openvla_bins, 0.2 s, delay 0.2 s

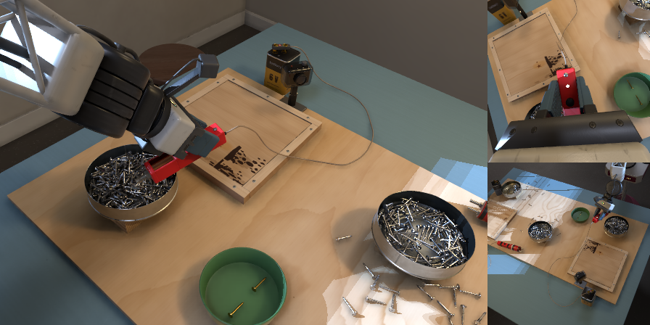R -67 -38 639, 54 26 80, 55 60 -57, 28. Camera 601, 6 -71 -70

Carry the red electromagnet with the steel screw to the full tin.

108 125 144 124 122 132 0
